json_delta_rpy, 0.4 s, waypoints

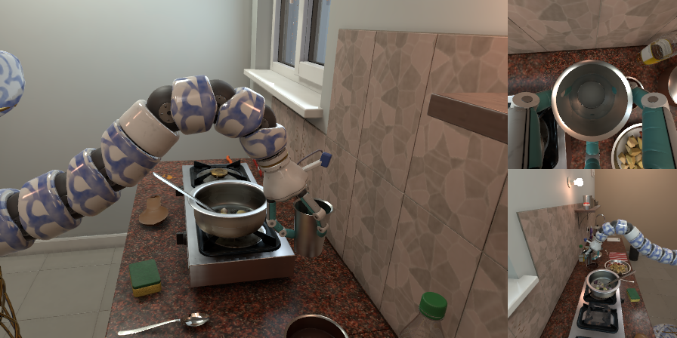R 771 462 1027, 35 28 -89, 23 -95 -21, 62, tips 0 -43 146, 36 21 146, -27 16 145. Camera 1021 -138 1403, -50 78 -37, 84 55 3

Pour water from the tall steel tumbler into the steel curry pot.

{"arm": {"position": {"x": -66.7, "y": 8.4, "z": 55.2}, "rotation": {"roll": -2.6, "pitch": -14.1, "yaw": -6.4}, "grip": 0.33, "thumb": {"thumb_x": 0.0, "thumb_y": 16.5, "thumb_z": -2.9}, "index": {"index_x": -14.4, "index_y": -18.3, "index_z": -6.1}, "middle": {"middle_x": 3.6, "middle_y": -4.0, "middle_z": -1.1}}}
